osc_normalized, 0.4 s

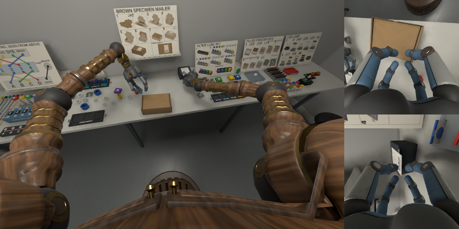R 979 -274 86, 92 7 -38, -32 69 -65, 33, tips 0 -26 179, 27 0 179, 0 26 179, -26 0 178. L 767 117 168, -25 -34 -91, -80 60 0, 34, tips 0 27 179, 27 0 179, 0 -27 179, -27 0 179. Base. Head -8 56. Camera 110 -10 768, 56 -8 -83, -14 -99 0

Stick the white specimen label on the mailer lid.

[0.155, -0.016, -0.052, 0.000, 0.000, -0.042, 0.75, 0.000, 0.018, -0.001, -0.009, -0.006, -0.001, 0.000, -0.016, -0.001, -0.005, 0.000, -0.001, 0.000, 0.000, 0.000, 0.000, 0.000, 0.000, 0.66, 0.000, 0.000, 0.000, 0.000, 0.000, 0.000, 0.000, 0.000, 0.000, 0.000, 0.000, 0.000, 0.000, 0.000, 0.000, 0.000, 0.000]
